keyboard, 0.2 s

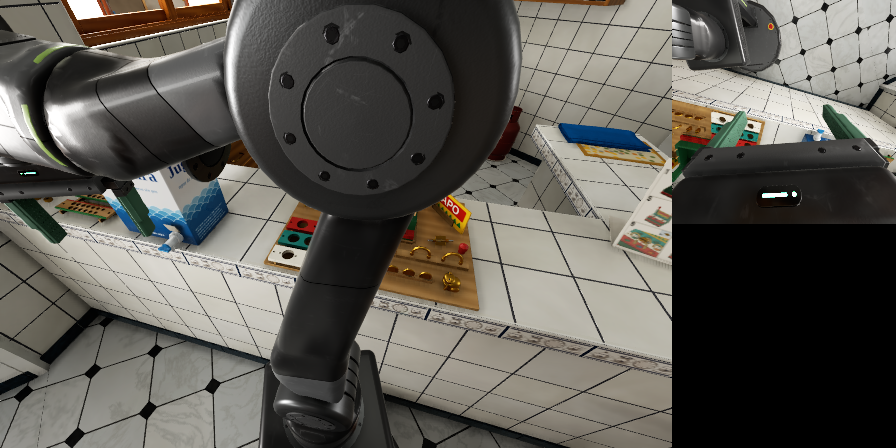R -329 260 269, 0 100 0, -99 0 -11, 110. Base. Head -6 43. Camera 674, 0 68 73, 100 0 0

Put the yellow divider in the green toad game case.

B 1 -42 3.9
